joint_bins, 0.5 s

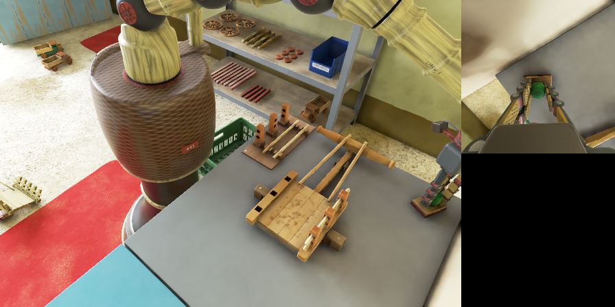R joints -26 67 6 46 0 61 42, 770 360 38, 0 0 -100, -27 -96 0, 29. Torso joints 252. Base. Camera 856 -344 689, -56 43 -71, 61 79 0

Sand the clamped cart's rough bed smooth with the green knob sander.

128 128 128 128 128 128 128 0 128 128 128 128
